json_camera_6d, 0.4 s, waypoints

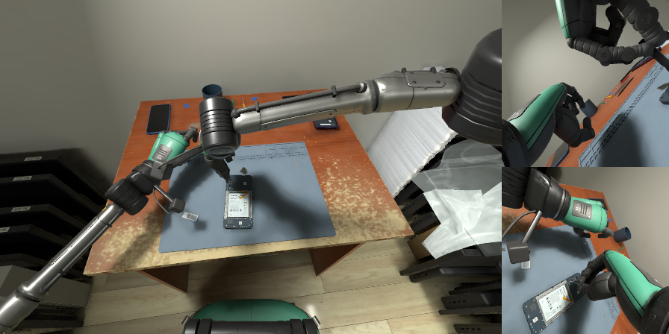R -65 14 503, 25 62 75, -53 -56 64, 0, tips 15 36 125, 21 47 122, 4 51 123, -9 33 67, -19 34 62. L -161 -62 593, 24 -21 95, -37 88 29, 11, tips 17 -29 106, 18 -65 108, 7 -44 74, -10 -40 66, -21 -39 60. Base. Head 0 44. Camera 1258, 0 -60 -80
{"right": {"position": [-0.065, 0.014, 0.503], "rotation": [-0.809, 0.555, -0.193, -0.533, -0.555, 0.638], "gripper": 0.000, "thumb": [0.015, 0.036, 0.125], "index": [0.021, 0.047, 0.122], "middle": [0.004, 0.051, 0.123], "ring": [-0.009, 0.033, 0.067], "little": [-0.019, 0.034, 0.062]}, "left": {"position": [-0.161, -0.062, 0.593], "rotation": [0.897, 0.420, -0.138, -0.370, 0.884, 0.286], "gripper": 0.011, "thumb": [0.017, -0.029, 0.106], "index": [0.018, -0.065, 0.108], "middle": [0.007, -0.044, 0.074], "ring": [-0.010, -0.040, 0.066], "little": [-0.021, -0.039, 0.060]}, "base": [0.000, 0.000, 0.000], "head": [0.003, 0.766]}

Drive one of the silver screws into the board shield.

{"right": {"position": [-0.066, 0.014, 0.504], "rotation": [-0.893, 0.437, -0.106, -0.384, -0.618, 0.686], "gripper": 0.000, "thumb": [0.015, 0.041, 0.123], "index": [0.021, 0.046, 0.121], "middle": [0.004, 0.050, 0.122], "ring": [-0.009, 0.032, 0.068], "little": [-0.019, 0.033, 0.063]}, "left": {"position": [-0.161, -0.062, 0.593], "rotation": [0.897, 0.420, -0.138, -0.370, 0.884, 0.286], "gripper": 0.011, "thumb": [0.017, -0.028, 0.106], "index": [0.018, -0.065, 0.108], "middle": [0.007, -0.044, 0.074], "ring": [-0.010, -0.040, 0.066], "little": [-0.021, -0.039, 0.060]}, "base": [0.000, 0.000, 0.000], "head": [0.004, 0.766]}
